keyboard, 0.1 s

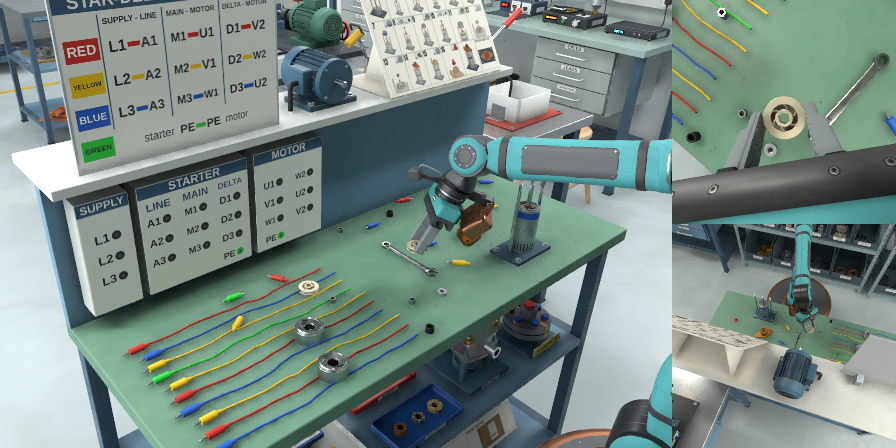R 191 707 1202, -43 90 -2, -2 1 100, 43. Base. Camera 811, 1 48 87, 100 -2 0

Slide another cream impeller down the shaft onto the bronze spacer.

> d19 r12 w10 e4 x6
